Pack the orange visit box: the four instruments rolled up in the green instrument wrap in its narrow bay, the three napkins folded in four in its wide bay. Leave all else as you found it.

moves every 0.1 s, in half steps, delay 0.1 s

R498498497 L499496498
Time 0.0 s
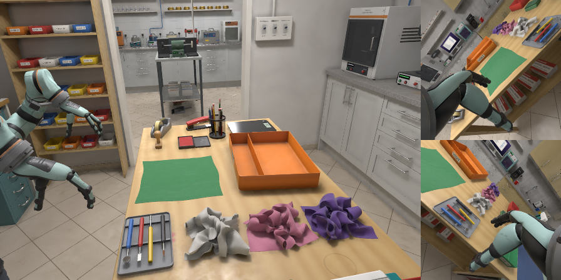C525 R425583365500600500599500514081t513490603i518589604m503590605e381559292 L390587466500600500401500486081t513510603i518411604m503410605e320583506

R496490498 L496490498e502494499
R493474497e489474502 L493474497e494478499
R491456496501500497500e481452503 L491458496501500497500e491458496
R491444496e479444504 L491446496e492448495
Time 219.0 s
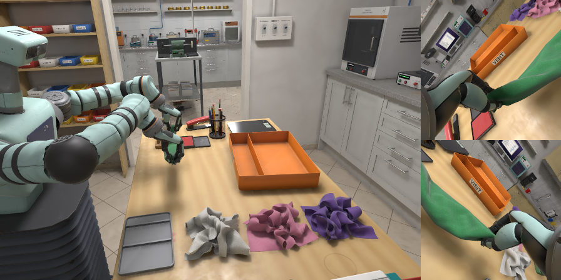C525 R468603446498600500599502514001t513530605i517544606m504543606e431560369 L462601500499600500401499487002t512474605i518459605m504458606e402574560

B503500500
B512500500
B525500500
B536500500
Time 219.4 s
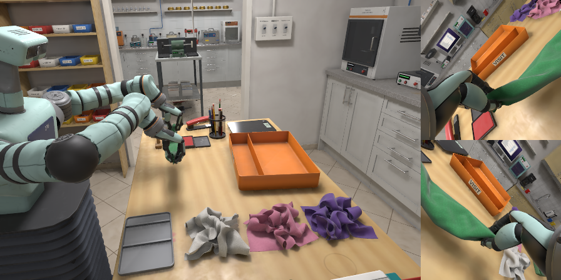C525 R470603446499600500599501514001t513530605i517544606m504543606e433560369 L464600500500600500401500487002t512474605i518459605m504458606e405574561

R513504501501500502500 B540500500
B534500500
B522500500
hold
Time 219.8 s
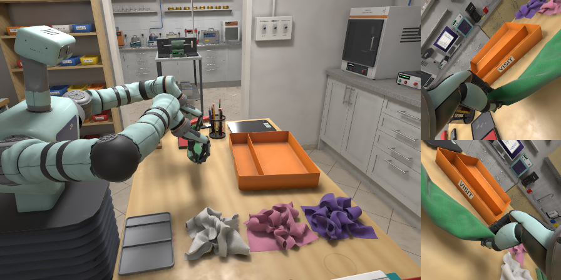C525 R488605449497600500599503514001t513530605i517544606m504543606e449560371 L481602502498600499401498487003t512474606i518459605m504458606e420574563

hold
R485492498
hold
hold
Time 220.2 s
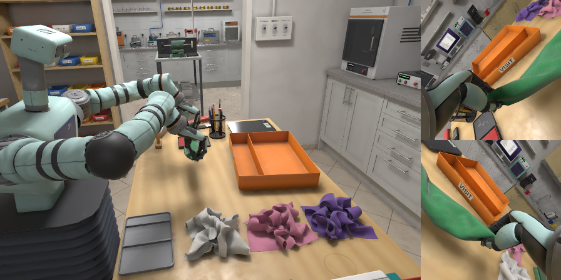C525 R485602449499600500599501514001t513530605i517544606m504543606e451560371 L479600502500600500401500487003t512474606i518459605m504458606e422573563

hold
hold
hold
hold
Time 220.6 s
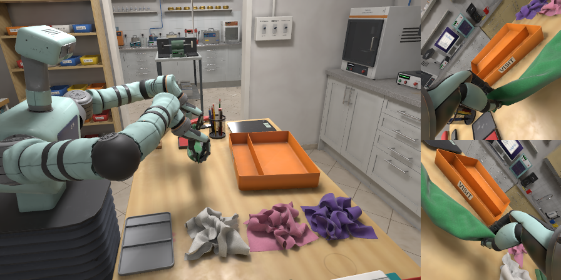C525 R488604449498600500599502514001t513530605i517544606m504543606e451560372 L482601502499600500401499487003t512474606i518459605m504458606e422574563

hold
hold
hold
hold
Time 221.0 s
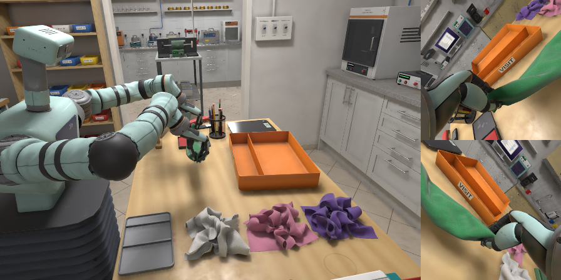C525 R487604449498600500599502514001t513530605i517544606m504543606e451560371 L481601502499600500401499487003t512474606i518459605m504458606e422574563

hold
hold
hold
hold
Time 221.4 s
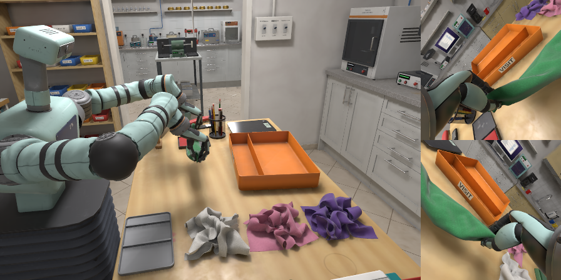C525 R487603449498600500599502514001t513530605i517544606m504543606e451560371 L481601502499600500401499487003t512474606i518459605m504458606e422574563

hold
hold
hold
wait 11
R507496503 L507496503
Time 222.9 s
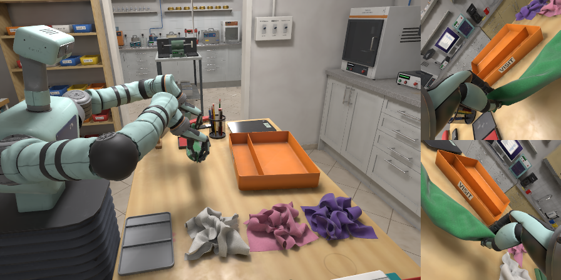C525 R487604449498600500599502514001t513530605i517544606m504543606e451560371 L481601502499600500401499487003t512474606i518459605m504458606e422574563

R516496506500502500500 L519496507500502500500
R527494509 L531496511
R535494511500502500500 L539496513500502500500
R539496513 L544496512
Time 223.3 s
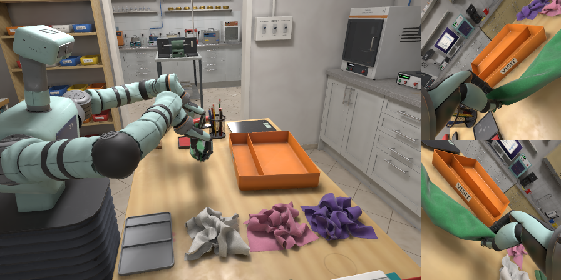C525 R490603450498600500599502513001t513530605i517544606m504543606e452560374 L484601503499600500401499488003t512474606i518459605m504458606e423575562

R539496513501504497500 L544496512499502498500
R538494511 L542496514501504497500
R536494512 L543496515501504497500
R536496512499502498500 L542496514
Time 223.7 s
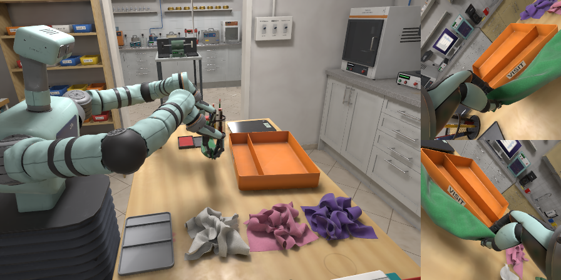C525 R500603453498600500599502510001t513530605i517544606m504543606e453561379 L496600507499600500401499489003t512474606i518459605m504458606e425577559

R538498511499504498500 L542496514500502500500
R541498512502504499500 L543498511502504499500
R541498512 L543498511
R538500511501502497500 L544500512501502497500
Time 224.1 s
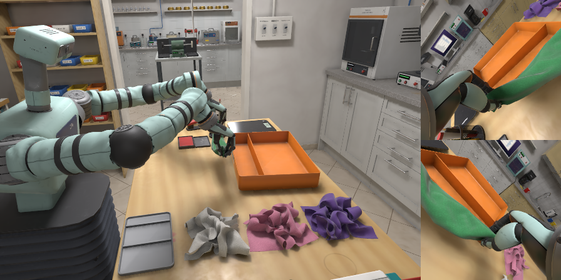C525 R509603456498600500600502508001t513530605i517544606m504543606e455562386 L506601510498600500400498492003t512474606i518459605m504458606e428578555

R538504511501504497500 L543502511499504498500
R538506511 L543506511
R538508511500502500500 L543508511501502497500
R540508510 L543508511501502497500
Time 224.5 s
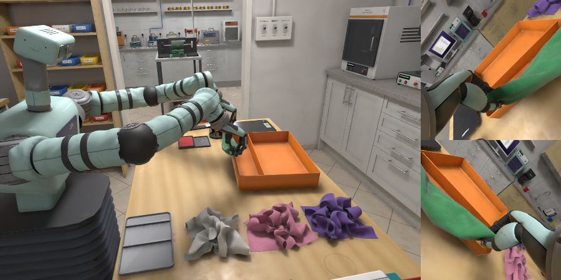C525 R519604459498600500600502506001t513530605i517544606m504543606e456563393 L516602513498600499400498494002t512474605i518459605m504458606e432578549

R538508511501504497500 L540508510501502497500
R531506508 L533506507501502497500
R519504504 L522504505
R508500502 L508500502
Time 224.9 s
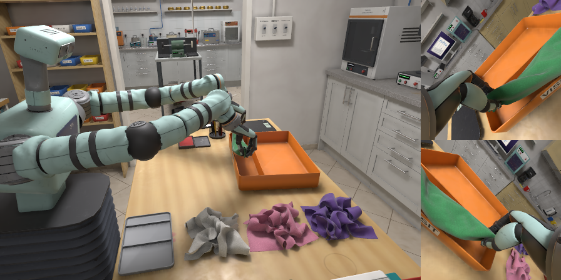C525 R527607461497600500600503504001t513530605i517544606m504543606e456566403 L525605515499600500400499496002t512474605i518459605m504459606e435578542

hold
R496496498
hold
hold
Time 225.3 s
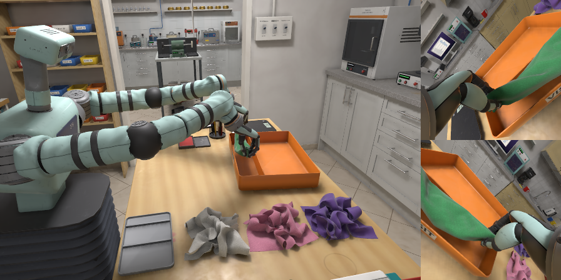C525 R529607462498600500600502504001t513530605i517544606m504543606e456566404 L527605516499600500400499496002t512473605i518459605m504459606e436578540

hold
hold
R495496496 L493496497
hold
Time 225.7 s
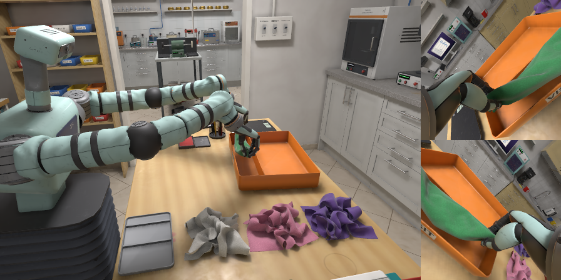C525 R529607462498600500600502504001t513530605i517544606m504543606e456567404 L527605516499600500400499496002t512473605i518459605m504459606e436578540

hold
L497496499
hold
hold
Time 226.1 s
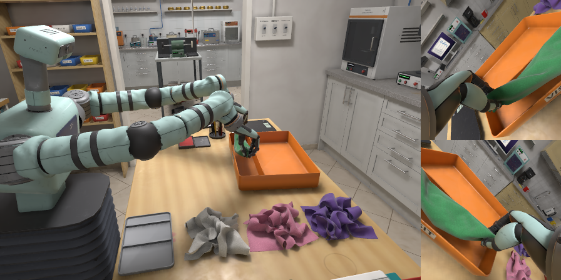C525 R529607461498600500600502504001t513530605i517544606m504543606e456566404 L527605516499600500400499496002t512473605i518459605m504459606e436578541

hold
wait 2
R500500500 L499500498
R504506500 L503504501500502500500
R507512500 L506510501
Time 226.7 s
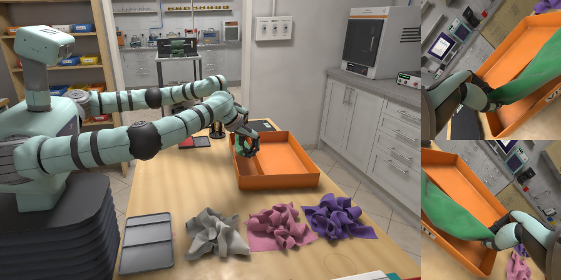C525 R529608462498600500600502504001t513530605i517544606m504543606e456567404 L527606515499600500400499496002t512473605i518459605m504459606e436578540

R507514500 L506514501
R503514501 L503516501501500502500
R500514500 L499516498
R498516497 L496516498
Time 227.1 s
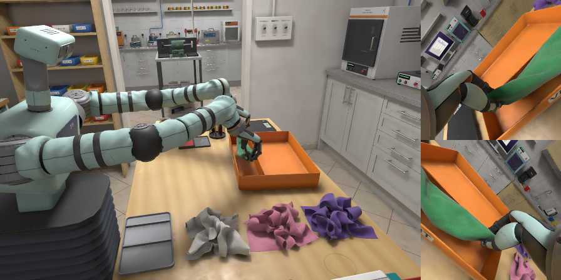C525 R531612462498600500600502504001t513530605i517544606m504543606e456569406 L529610516498600500400498497002t512473605i518459605m504459606e436579538

R496518498 L494518499
R496518498 L496520500
R496516498 L496518500
R494516499 L494518499
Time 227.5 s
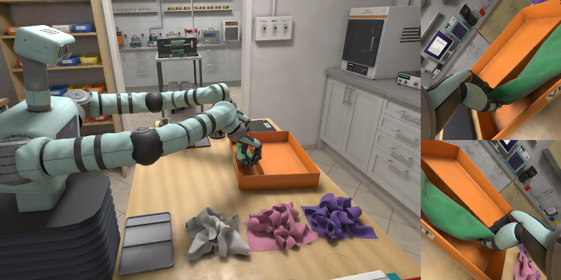C525 R531616462498600500600502504001t513530605i517544606m504543606e456571406 L529615516498600500400498497002t512473605i518459605m504459606e436582538

R494518499 L494518499
R493518497 L494518499
R492516498 L493518497
R492512498 L492514498
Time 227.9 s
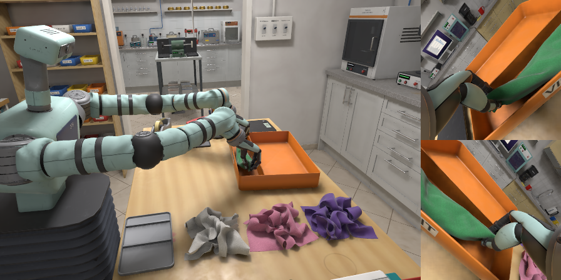C525 R531621462498600500600502504001t513530605i517544606m504543606e456574406 L529620516498600500400498496002t512473605i518459605m504459606e436585539

R493508497 L493508500
L496502500
hold
L496496498
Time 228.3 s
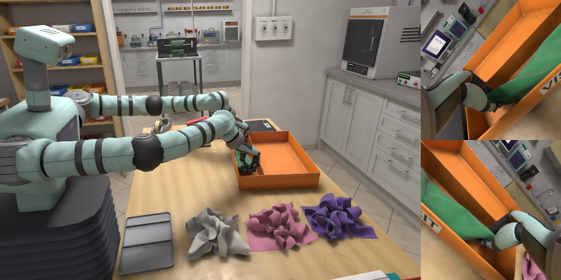C525 R530623462498600500600502504001t513530605i517544606m504543606e457575405 L528622516498600500400498496002t512473605i518459605m504459606e435586540

hold
hold
R494500499 L494500499
R494504499 L494504499
R494504499500502500500 L494504499499500498500
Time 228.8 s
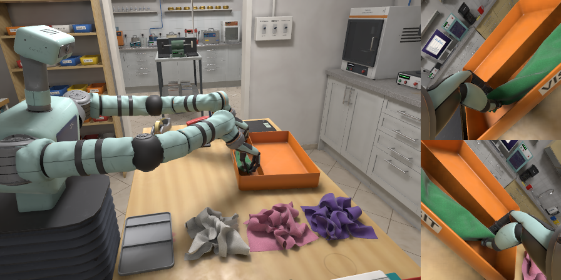C525 R530623462498600500600502504001t513530605i517544606m504543606e457575405 L528622516498600500400498496002t512473605i518459605m504459606e435587540

R494502499 L493504497
R496500498
R496498498
hold
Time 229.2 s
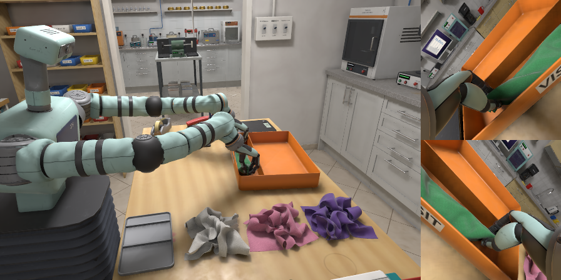C525 R530625462498600500600502503001t513530605i517544606m504543606e457576405 L528624516499600500400499496002t512473605i518459605m504459606e435588540

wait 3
Rt500508497i500497498m500500499 Lt501490497i499503499m500499499
Rt500499499i500506500m500508500 Lt501498498i500491501m499491499
Rt500493500i500512500m500512500 Lt501504499i499486500m499486500
Rt500491500i500512500m500512500 Lt501506500i500486500m500487500
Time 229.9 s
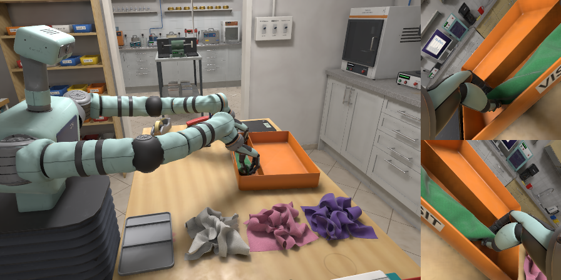C525 R530625462498600500600502503003t513530605i518546606m503546605e457576405 L528624516499600500400499496004t512472605i518456606m504456605e435588540

Li500487498
Rt500497500i500503500m500503500 Li500495499m500497500
Rm500502500 Lt500501500
Li500502500
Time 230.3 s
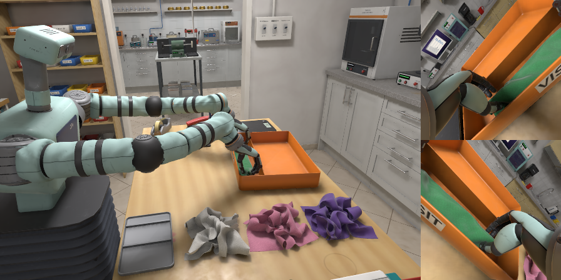C525 R530625462498600500600502503021t513522605i518557606m503556605e457576405 L527624516499600500400499497022t513478605i518442605m504443605e435588540

hold
hold
hold
R496488498 L494490499
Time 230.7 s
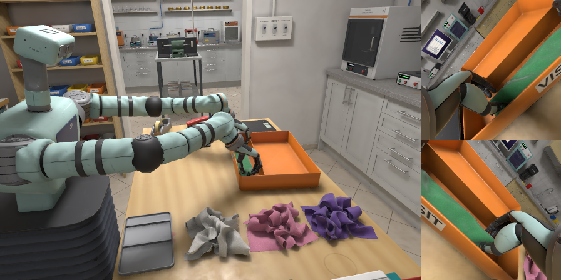C525 R530625462498600500600502503022t513522605i518557606m503557605e457576405 L527624516499600500400499497022t513478605i518443605m503443605e435588540

R496478498 L494482499
R496468498 L494470499
R493462497m500499500 L494464499
R493458497 L494460499
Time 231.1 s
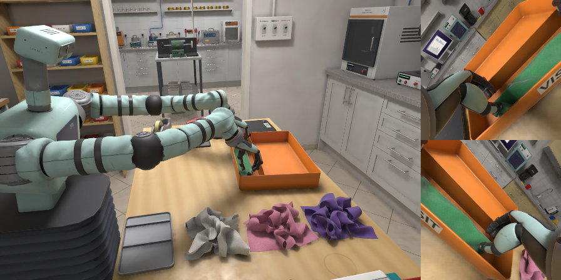C525 R530621462498600500600502503023t513522605i518557606m503558605e457574404 L527621516499600500400499496022t513478605i518444605m503443605e435586541

R494458499 L496458498
R496460498 L494460499
R496458498 L494460499
R497458499 L494458499
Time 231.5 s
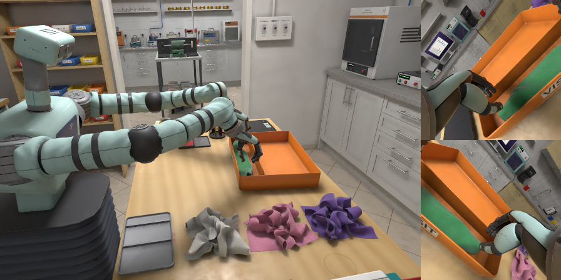C525 R529612462498600500600502503022t513522605i518557606m503557605e456569404 L527612516499600500400499497022t513478605i518444605m503443605e435582541

R497460499 L494458499
R496468498 L497464499
R496474498 L497476499
R496486498 L496486498
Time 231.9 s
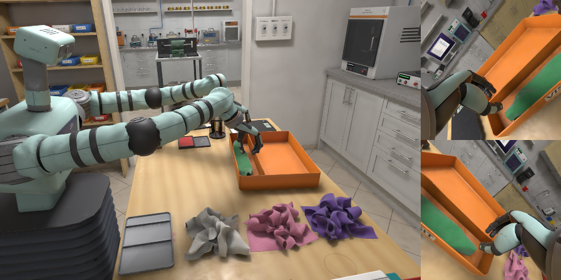C525 R529604462498600500600502503022t513522605i518557606m503557605e456564405 L527604516499600500400499497022t513478605i518444605m503443605e436578540

hold
hold
hold
R492494484500498500500t500495500i500505500m500505500 L489496490t500505500i500495500m500495500
R487494468 L482494479502502499500
